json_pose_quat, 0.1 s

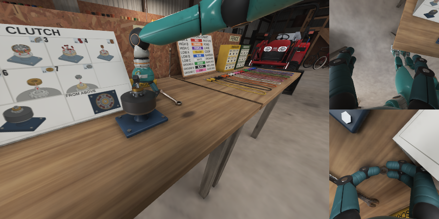R 550 -331 -1, 0 0 -100, 80 60 0, 12, tips 0 -17 129, 12 12 130, -12 13 131. L 444 356 426, 0 0 -100, 0 -100 0, 126, tips 0 75 145, 12 -74 147, -12 -74 147. Base. Head -46 30. Camera 171 -65 213, 60 -62 -50, -72 -70 0
{"right": {"position": [0.550, -0.331, -0.001], "rotation": [0.000, -0.446, -0.895, 0.002], "gripper": 0.012, "thumb": [0.000, -0.017, 0.129], "index": [0.012, 0.012, 0.130], "middle": [-0.012, 0.013, 0.131]}, "left": {"position": [0.444, 0.356, 0.426], "rotation": [0.002, 1.000, 0.000, 0.001], "gripper": 0.126, "thumb": [0.000, 0.075, 0.145], "index": [0.012, -0.074, 0.147], "middle": [-0.012, -0.074, 0.147]}, "base": [0.000, 0.000, 0.000], "head": [-0.801, 0.519]}

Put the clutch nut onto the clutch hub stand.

{"right": {"position": [0.550, -0.332, -0.002], "gripper": 0.014, "thumb": [0.000, -0.019, 0.129], "index": [0.012, 0.008, 0.130], "middle": [-0.012, 0.015, 0.130]}, "left": {"position": [0.445, 0.355, 0.426]}}
